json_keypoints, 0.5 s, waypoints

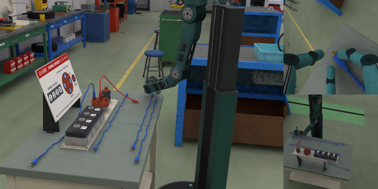R 149 -440 891, -31 -71 -64, 25 59 -77, 31, tips 0 -24 152, 20 12 152, -21 12 153. Base. Camera 798 1685 1659, -24 -91 -34, -97 25 3
{"arm": {"points": [186.1, -355.2, 968.0, 143.1, -454.9, 911.0, 155.9, -424.7, 871.5], "thumb": [0.0, -23.7, 152.1], "index": [20.5, 11.8, 152.0], "middle": [-21.3, 12.3, 152.6]}, "base": [0.0, 0.0, 0.000]}

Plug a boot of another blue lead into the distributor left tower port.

{"arm": {"points": [178.2, -352.8, 950.2, 146.5, -456.6, 893.1, 155.9, -425.1, 853.7], "thumb": [0.0, -23.8, 152.1], "index": [19.6, 11.7, 152.4], "middle": [-20.8, 12.6, 152.5]}, "base": [0.1, 0.0, 0.000]}
